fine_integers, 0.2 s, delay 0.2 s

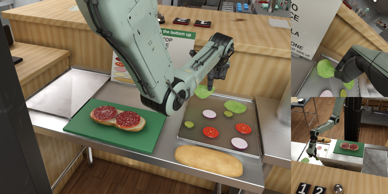R 736 110 103, 0 0 -100, 95 30 0, 0, tips 19 37 148, 23 56 148, 8 54 76, -13 52 67. Base. Camera -117 -299 609, 61 58 -54, 70 -71 4
73551,10977,10339,-18619,-25292,5,0,1938,3718,14833,2337,5602,14846,808,5412,7557,-1334,5210,6732,0,0,0

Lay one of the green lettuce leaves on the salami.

67387,13942,10429,-18609,-25292,14,0,2060,4795,14564,2488,4690,14510,811,5388,7552,-1331,5198,6761,-1,0,5
